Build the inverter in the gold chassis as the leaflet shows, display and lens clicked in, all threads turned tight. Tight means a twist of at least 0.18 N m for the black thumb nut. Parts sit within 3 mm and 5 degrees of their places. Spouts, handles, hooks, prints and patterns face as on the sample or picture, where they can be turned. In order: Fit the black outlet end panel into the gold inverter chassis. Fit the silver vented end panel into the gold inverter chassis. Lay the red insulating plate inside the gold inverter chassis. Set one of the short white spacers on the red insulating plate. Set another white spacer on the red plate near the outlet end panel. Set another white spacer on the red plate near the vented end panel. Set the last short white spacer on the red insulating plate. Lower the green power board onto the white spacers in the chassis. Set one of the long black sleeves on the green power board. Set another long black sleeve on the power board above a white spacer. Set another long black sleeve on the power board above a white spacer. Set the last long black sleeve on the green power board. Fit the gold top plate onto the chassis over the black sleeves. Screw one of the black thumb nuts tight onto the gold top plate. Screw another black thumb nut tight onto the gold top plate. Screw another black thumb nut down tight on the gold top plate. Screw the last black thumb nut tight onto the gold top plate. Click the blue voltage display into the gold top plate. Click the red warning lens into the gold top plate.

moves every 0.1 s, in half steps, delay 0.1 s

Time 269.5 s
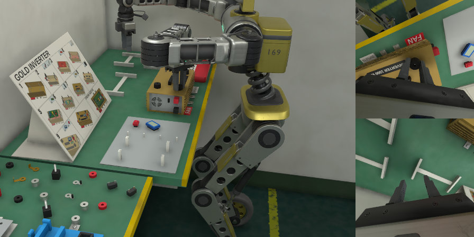C528 R448639679500600500546500411046e509589719 L508651603500600500417500444024e489590533

L500500498500610500500
L500500498500612500500
L500500498500612500500
L500500498500612500500e500498498
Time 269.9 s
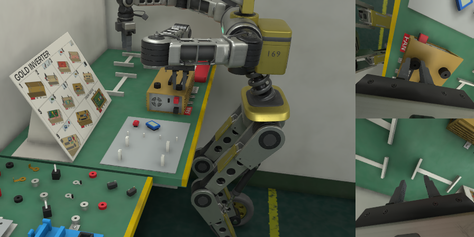C528 R448639679500600500545500411046e509590719 L508651603500600500403500524024e489590533

L500500498500612500500
L498500498500612500500
L498500498500612500500
L498500498500610500500
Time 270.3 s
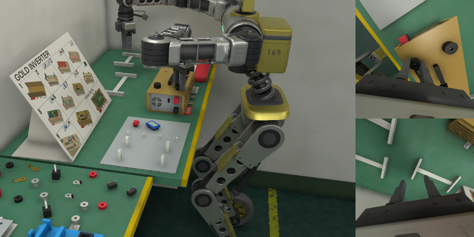C528 R448639679500600499546500411046e509589719 L508651603500600500453500588024e489590533

L498498498500610500500e502492502
L498498498500612502500
L498498498500612502500
L498498500500612502500
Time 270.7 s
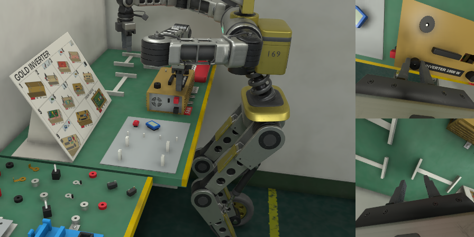C528 R448639679500600500545500411046e509590719 L508651603500600500543500590024e489590533

L498498500500612502500e500494504
L498498500500612502500
L498498500500612502500
L498498500500610502500
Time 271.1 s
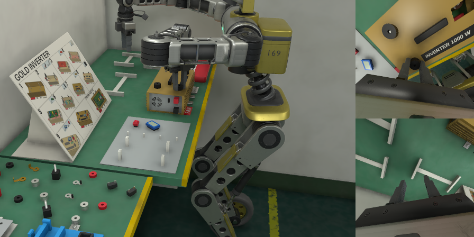C528 R448639679500600500546500411046e509589719 L508651603500600500592500538024e489590533

L498498500500604500514
L500498500500566500500
hold
hold
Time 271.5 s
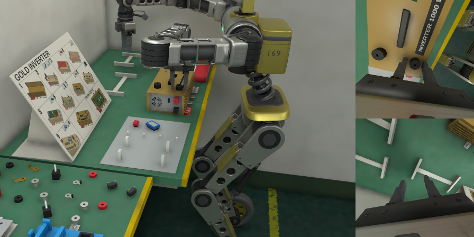C528 R448639679500600500546500411046e509589719 L508650603500600500599500489038e489590533

L500500500500492500500
L500500500500454500500e500492500
L500500500500412500500
L500500500500392502500
